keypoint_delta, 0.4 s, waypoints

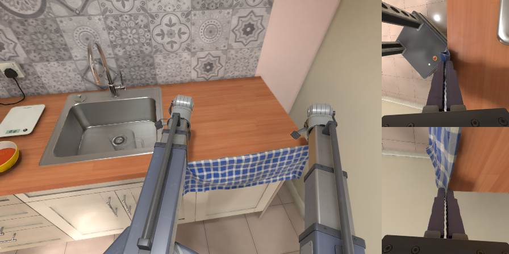R 516 684 562, 33 93 17, -20 -11 97, 3. L -61 684 482, -14 93 -34, -21 31 93, 2. Camera 1637, 0 72 70, 100 0 0

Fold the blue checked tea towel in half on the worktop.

R487501593501500485500501494 L496501579483498510481504517
